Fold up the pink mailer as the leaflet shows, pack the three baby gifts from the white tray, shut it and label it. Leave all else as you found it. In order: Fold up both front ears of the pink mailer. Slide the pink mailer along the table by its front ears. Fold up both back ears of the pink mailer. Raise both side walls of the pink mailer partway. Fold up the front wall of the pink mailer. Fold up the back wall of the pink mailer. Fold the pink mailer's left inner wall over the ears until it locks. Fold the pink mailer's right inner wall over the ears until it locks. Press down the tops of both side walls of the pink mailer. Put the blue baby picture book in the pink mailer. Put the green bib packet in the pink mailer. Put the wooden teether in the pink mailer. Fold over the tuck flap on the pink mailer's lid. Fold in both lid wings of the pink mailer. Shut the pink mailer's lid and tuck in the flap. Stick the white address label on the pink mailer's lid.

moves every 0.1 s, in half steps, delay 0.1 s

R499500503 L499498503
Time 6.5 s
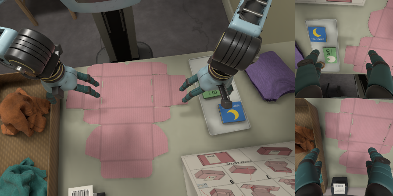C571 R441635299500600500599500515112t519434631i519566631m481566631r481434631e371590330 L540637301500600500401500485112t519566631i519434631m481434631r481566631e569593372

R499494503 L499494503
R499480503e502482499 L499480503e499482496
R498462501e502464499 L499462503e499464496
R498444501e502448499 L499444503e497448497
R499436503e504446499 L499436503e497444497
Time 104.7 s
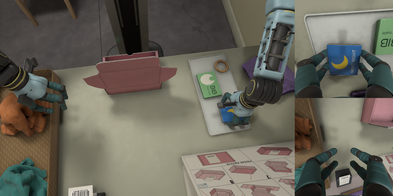C571 R426641293527595486596475515031t518477631i519524631m481523631r481477632e358586356 L575678295500600500489500599071t519544631i519457631m481456631r481544631e585596367

L499444503
L501458502
L501478502
hold
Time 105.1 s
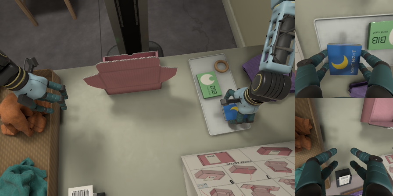C571 R426641293527595486596475515031t518477631i519524631m481523631r481477632e358586356 L575669296500600500489500599071t519544631i519457631m481457631r481544631e587591368

hold
hold
L484494519500516500500
L469488536500532500500
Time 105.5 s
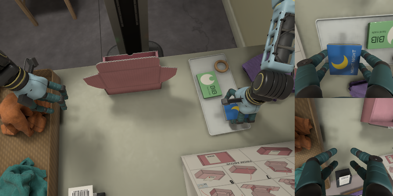C571 R426641293527595486596475515031t518477631i519524631m481523631r481477632e358586356 L575668295500600500489500599071t519544631i519457631m481457631r481544631e587591368

L457484549500544500500
L454482552500548500500
L454484552500548500500
L454484552500548500500
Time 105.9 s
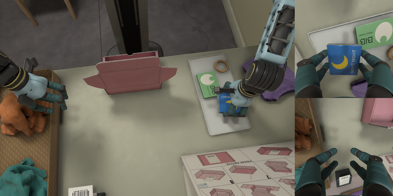C571 R426641293527595486596475515031t518477631i519524631m481523631r481477632e358586356 L569666302500600499509500600071t519544631i519457631m481457631r481544631e590590373

L454484552502548499500
L454482552502548499500
L454482552503548501500
L454484552501548502500
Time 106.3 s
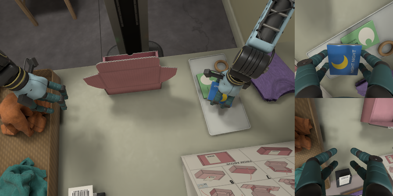C571 R426641293527595486596475515031t518477631i519524631m481523631r481477632e358586356 L561664310501600499537500593071t519544631i519457631m481457631r481544631e593589377

L453484550501548502500
L453484550500548500500
Re502500499 L453484550502548499500e505490507
L454484552502546499500e504490505
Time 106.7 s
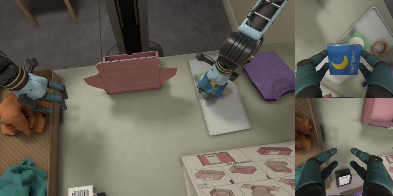C571 R426641293527595486596475515031t518477631i519524631m481523631r481477632e358586356 L553661318500600499561500579071t519544631i519457631m481457631r481544631e594588381

L454484552503546501500e504492505
L452484553501548502500e500496506
L454484552501548502500e500494506
L454484552500548500500
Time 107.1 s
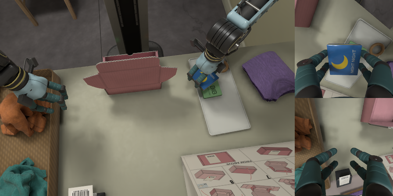C571 R426641293527595486596475515031t518477631i519524631m481523631r481477632e358586356 L545659326500600500580500559071t519544631i519457631m481457631r481544631e595587382

L453484550502546499500
L449484550502546499500
L443486546501542502500
L435490542501538502500
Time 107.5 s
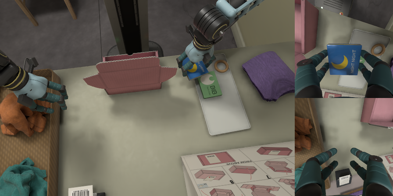C571 R426641293527595486596475515031t518477631i519524631m481523631r481477632e358586356 L537656334501600500594500535071t519544631i519457631m481457631r481544631e595586382

L425494533501532502500
L411498526500526500500
L394502513500518500500e437494409
L377508503
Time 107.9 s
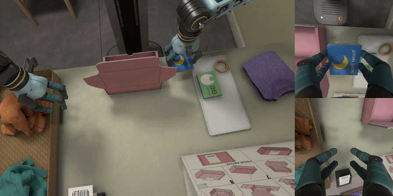C571 R426641293527595486596475515031t518477631i519524631m481523631r481477632e358586356 L525655340500600500599500516071t519544631i519457631m481457631r481544631e591586375

L366510498
L360512494
L360512494
L365516494e377518427
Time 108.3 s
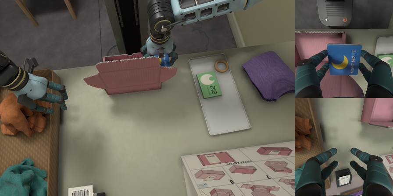C571 R426641292527595486596475515031t518477631i519524631m481523631r481477632e358586356 L503656339501600500599499511071t519544631i519457631m481457631r481544631e576586356

L386532495e394522447
L414552495e413530465
L450578494e446542482
L477592492e467550493
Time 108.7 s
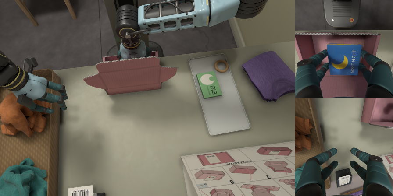C571 R425641293527595486596475515031t518477631i519524631m481523631r481477632e358586356 L483661338501600500599499511071t519544631i519457631m481457631r481544631e557590345

L495588493e485544499
L503570497
L504542499
L503520501
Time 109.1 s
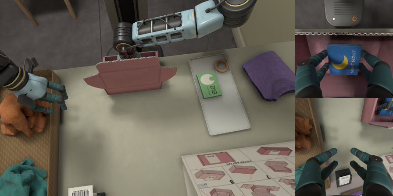C571 R426641293527595486596475515031t518477631i519524631m481523631r481477632e358586356 L480675336500600500599500511071t519544631i519457631m481457631r481544631e552597344

L503506501
hold
hold
hold
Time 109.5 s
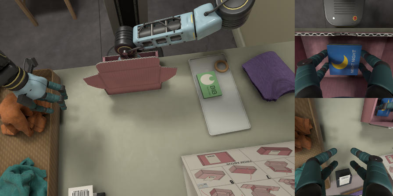C571 R425641293527595486596475515031t518477631i519524631m481523631r481477632e358586356 L480678336500600500599500512071t519544631i519457631m481457631r481544631e552598345

hold
L503498501
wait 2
Lt500495500i500507500m500506500r500493500
Lt500499500i500499500m500499500r500499500
Lt500502500i500498500m500498500r500502500
Lt500505500i500496500m500496500r500504500
Lt500511500i500489500m500490500r500511500
Lt500518500i500481500m500481500r500519500
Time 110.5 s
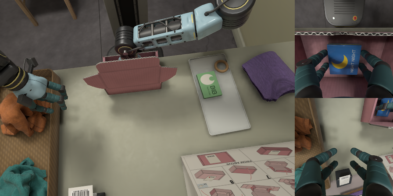C571 R425641293527595486596475515031t518477631i519524631m481523631r481477632e358586356 L480678336500600500599500512078t519548631i519453631m481453631r481547631e552598345

Li500482500m500482500r500518500
Lt500510499
hold
hold
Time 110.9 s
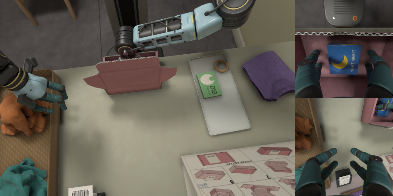C571 R425641293527595486596475515031t518477631i519524631m481523631r481477632e358586356 L480678336500600500599500512112t519565631i519434631m481434631r481566631e552598345

L501474504
L502430506
L505392507
L509374507
L531390507e540444510
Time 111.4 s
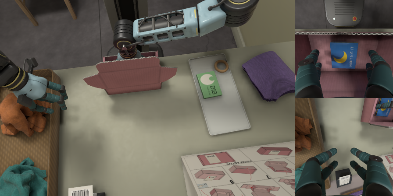C571 R425641292527595486596475515031t518477631i519524631m481523631r481477632e358586356 L480669336500600500599500512112t519566631i519434631m481433631r481567631e554594345

L566422509e566454526
L601458510
L627482513
L638494513
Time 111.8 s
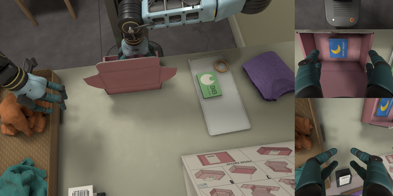C571 R425641293528595486595475515031t518477631i519524631m481523631r481477632e358586356 L489654338500600499599500512112t519566631i519434631m481433631r481567631e564586349

L642498513
L636500514501498497500
L627502511501492497500
L609506505501486497500
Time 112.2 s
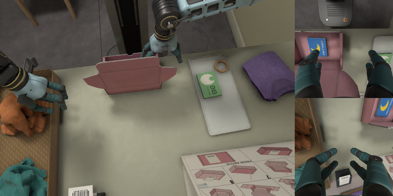C571 R426641293527595486596475515031t518477631i519524631m481523631r481477632e358586356 L511653340499600499599501512112t519566631i519434631m481433631r481567631e584586364

L589508498501476497500
L570510492502470499500
L556512489500464500500
L547512488499460498500
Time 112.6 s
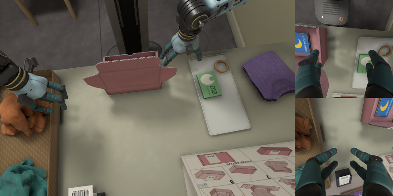C571 R426641293527595486596475515031t518477631i519524631m481523631r481477632e358586356 L528655340500600500597500523112t519566631i519434631m481433631r481567631e593586378

L542512488499458498500
L539512485499456498500
L534512483500454500500
L530514482500454500500
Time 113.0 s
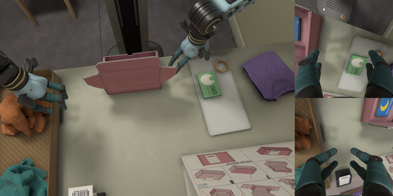C571 R426641293527595486596475515031t518477631i519524631m481523631r481477632e358586356 L535657338500600500589500545112t519566631i519434631m481433631r481567631e595588383

L528514483500452500500e504500505
L528514483500452500500e501498504
L528514483499452498500
L528512483499452498500
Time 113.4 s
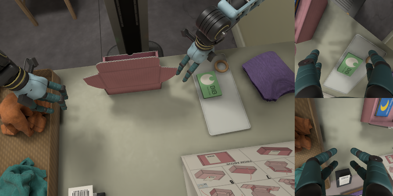C571 R426641293527595486596475515031t518477631i519524631m481523631r481477632e358586356 L540659335500600500573500568112t519566631i519434631m481433631r481567631e596588385

L526514484499452498500
L525514482500452500500
L525514482498452501500
L525514482498452501500
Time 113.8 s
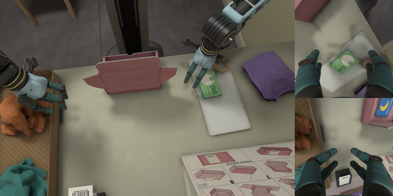C571 R426641293527595486596475515031t518477631i519524631m481523631r481477632e358586356 L545662332500600500552500586112t519566631i519434631m481433631r481567631e596589385

L526514484500452500500
L528514483500452500500
L527514481500452500500
L527512481497452499500
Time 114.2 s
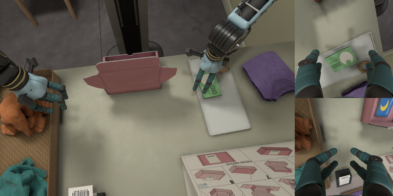C571 R426641293527595486596475515031t518477631i519524631m481523631r481477632e358586356 L549664329500600501526500597112t519566631i519434631m481433631r481567631e596590386

L525514482499452498500
L526514484500452500500
L526514484500452500500e496498491
L523510487498462501500
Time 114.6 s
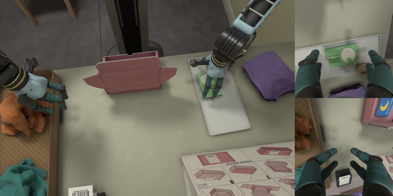C571 R426641293527595486596475515031t518477631i519524631m481523631r481477632e358586356 L554667325500600500497500600112t519566631i519434631m481433631r481567631e596591385

L514506492497476499500
L506502498
hold
L498498501500500500500
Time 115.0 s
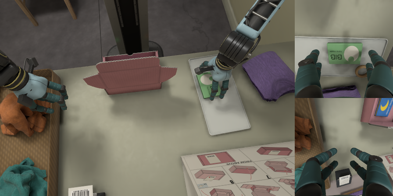C571 R426641293527595486596475515031t518477631i519524631m481523631r481477632e358586356 L557668323500600500480500598112t519566631i519434631m481433631r481567631e596590385

hold
hold
L500522504
L500544504
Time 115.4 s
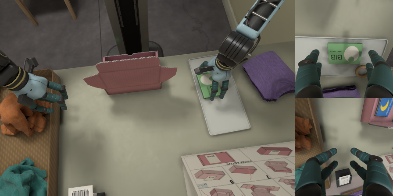C571 R426641293527595486596475515031t518477631i519524631m481523631r481477632e358586356 L557668323500600500480500598112t519566631i519434631m481433631r481567631e596590385

L500556504
L499552503
L499534503
hold
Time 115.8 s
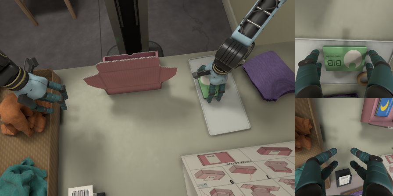C571 R426641293527595486596475515031t518477631i519524631m481523631r481477632e358586356 L556677323500600500480500598112t519566631i519434631m481433631r481567631e595592383

hold
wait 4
L498498501
hold
hold
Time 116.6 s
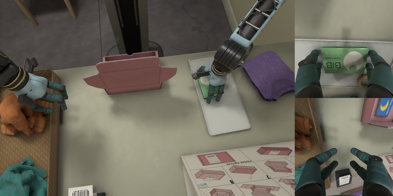C571 R426641293527595486596475515031t518477631i519524631m481523631r481477632e358586356 L556678323500600500480500598112t519566631i519434631m481433631r481567631e595593383

Lt500494501i500505500m500506500r500495500
hold
Lt500494500
Lt500496499i500504499m500503499r500496499
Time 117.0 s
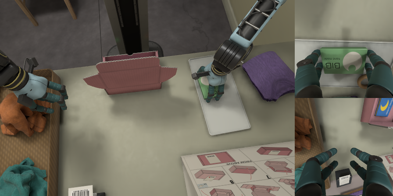C571 R426641293527595486596475515031t518477631i519524631m481523631r481477632e358586356 L556678323500600500480500598107t519561631i519438631m481438631r481562632e595593383

Lt500501500i500499500m500499500r500496500
Lr500498500
Lt500495502i500506502m500506502r500496502
Lt500492501i500510502m500510502r500493502
Li500509502m500509502
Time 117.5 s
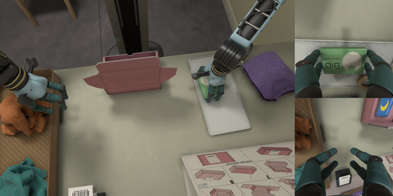C571 R426641293527595486596475515031t518477631i519524631m481523631r481477632e358586356 L556678323500600500480500598107t519561631i519437631m481438631r481560631e595593383

hold
hold
hold
L499490503
L499470503
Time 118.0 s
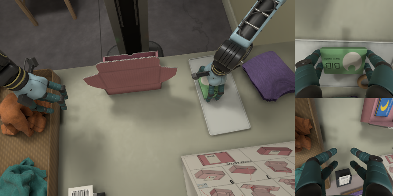C571 R426641293527595486596475515031t518477631i519524631m481523631r481477632e358586356 L556678323500600500480500598103t519558631i519439631m481440632r481559632e595593383

L499452503
L501442502
L501452502
L501468502
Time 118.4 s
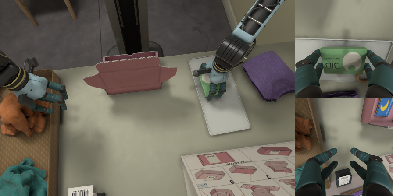C571 R426641293527595486596475515031t518477631i519524631m481523631r481477632e358586356 L556672324500600500480500598103t519558631i519439631m481440632r481559632e596592384

hold
hold
hold
hold
L490494508500516500500
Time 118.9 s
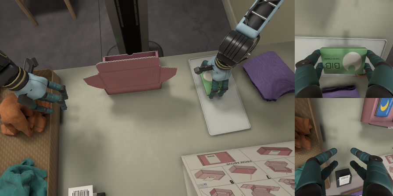C571 R426641293527595486596475515031t518477631i519524631m481523631r481477632e358586356 L556668324500600500480500598103t519558631i519439631m481440632r481559632e596591385

L482490514500532500500
L475486518500544500500
L474484521500548500500
L474484521500550500500e499492496
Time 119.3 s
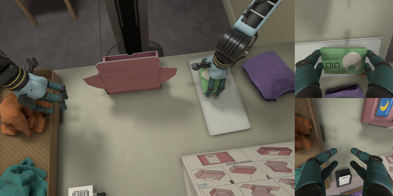C571 R426641293527595486596475515031t518477631i519524631m481523631r481477632e358586356 L554667325500600500494500600103t519558631i519439631m481440632r481559632e596590385

L474484521500550500500e499492496
L474484521500548500500e498490494
L474484521500548500500
L474484521500548500500
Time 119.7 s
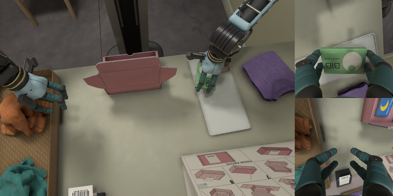C571 R426641293527595486596475515031t518477631i519524631m481523631r481477632e358586356 L550664328500600500523500597103t519558631i519439631m481440632r481559632e596589385

L474484521500548500500
L474484521500548500500
L474484521502548499500
L474484521502548499500
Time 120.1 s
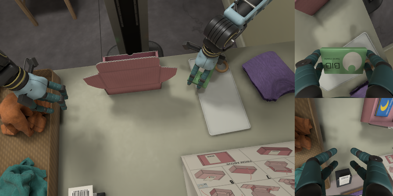C571 R426641293527595486596475515031t518477631i519524631m481523631r481477632e358586356 L545662331500600499549500587103t519558631i519439631m481440632r481559632e596588385

L474486521500548500500
L474486521501548502500
L474486521501548502500
L472484522500548500500
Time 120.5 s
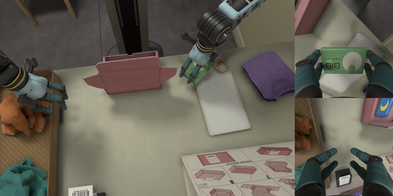C571 R426641293527595486596475515031t518477631i519524631m481523631r481477632e358586356 L540659334500600500571500570103t519558631i519439631m481440632r481559632e596588385

L469484520500548500500
L467486519500546500500
Re502500499 L464486518500546500500e489490478
L462488519500542500500e488490475
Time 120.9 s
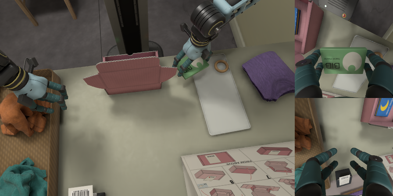C571 R426641293527595486596475515031t518477631i519524631m481523631r481477632e358586356 L535657337500600500588500548103t519558631i519439631m481440632r481559632e595588383

L458488518500542500500e484488470
L451490517500538500500
L440492512501534502500
L421498507501526502500
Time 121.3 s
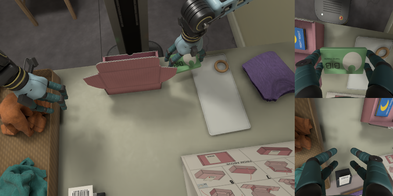C571 R426641293527595486596475515031t518477631i519524631m481523631r481477632e358586356 L528655340500600500597500525103t519558631i519439631m481440632r481559632e593586378

L403502503500518500500
L382508499500510500500
L370510497e396508397
L361512496e383508402
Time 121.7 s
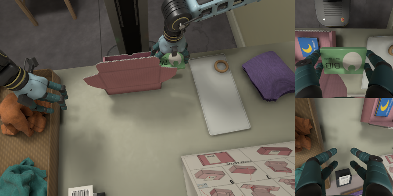C571 R426641293527595486596475515031t518477631i519524631m481523631r481477632e358586356 L514655340501600500599499512103t519558631i519439631m481440632r481559632e584586365

L360514494e376508413
L371522494
L388534492
L423558489
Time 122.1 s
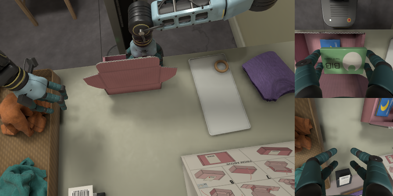C571 R425641293527595486596475515031t518477631i519524631m481523631r481477632e358586356 L491658338501600501599499512103t519558631i519439631m481440632r481559632e564588349

L459580488
L487582488
L499568492
L503542497
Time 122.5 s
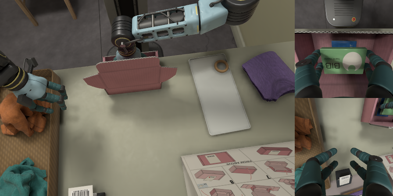C571 R425641293527595486596475515031t518477631i519524631m481523631r481477632e358586356 L480669336501600501599499512103t519558631i519439631m481440632r481559632e553594344

hold
L503506501
hold
hold
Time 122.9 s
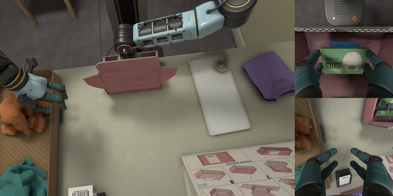C571 R425641293527595486596475515031t518477631i519524631m481523631r481477632e358586356 L480675335500600500599500512103t519558631i519439631m481440632r481559632e553597345

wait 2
Lt500496501i500505501m500505501r500497501
Lt500499500i500502500m500502500r500499500
Lt500501500i500499500m500499500r500501500
Lt500503500i500497500m500497500r500503500
Lt500504500i500496500m500496500r500504500
hold
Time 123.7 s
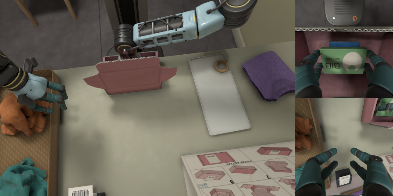C571 R425641293527595486596475515031t518477631i519524631m481523631r481477632e358586356 L480675335500600500599500512107t519560631i519437631m481438631r481561631e553597345

Lt500503500i500501500m500501500r500501500
Li500501500m500501500
L501492504
L500456506
L504414509
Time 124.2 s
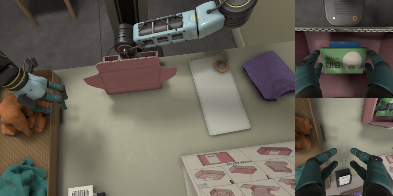C571 R425641293527595486596475515031t518477631i519524631m481523631r481477632e358586356 L480674335500600500599500512112t519565631i519436631m481436631r481564631e553597345

L511388511e522440502
L527390513
L560422511
L594456511r500501500
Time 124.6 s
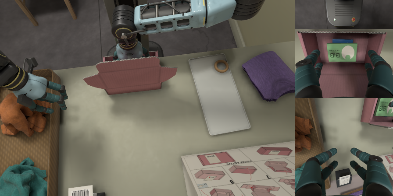C571 R425641293527595486596475515031t518477631i519524631m481523631r481477632e358586356 L482657337500600500599500512112t519565631i519436631m481436631r481564631e556589345

L621482509
L635494510
L635500510
L630502510501496497500e599494590
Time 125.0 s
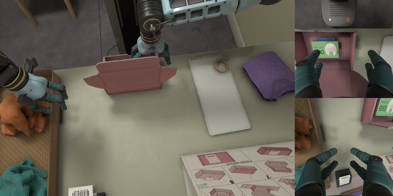C571 R426641293527595486596475515031t518477631i519524631m481523631r481477632e358586356 L502653338499600500599501512112t519565631i519436631m481436631r481565631e573586354

L618504510501488497500
L602506510501478497500
L588512506499470498500
L578512506499466498500
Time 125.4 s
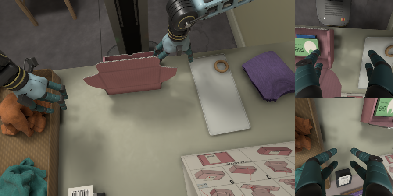C571 R426641293527595486596475515031t518477631i519524631m481523631r481477632e358585356 L521654340500600500598501519112t519565631i519436631m481436631r481565631e588586370

L569514506500462500500
L562514506502458499500
L558514505502456499500
L553514505499454498500
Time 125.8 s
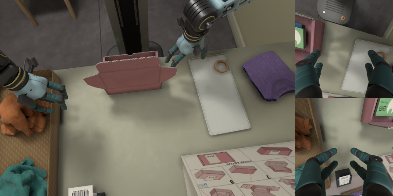C571 R426641293527595486596475515031t518477631i519524631m481523631r481477632e358585356 L532657341499600500591501541112t519565631i519436631m481436631r481565631e595587381

L552514506499454498500
L552514506499454498500
L552514506500452500500
L551514504500452500500
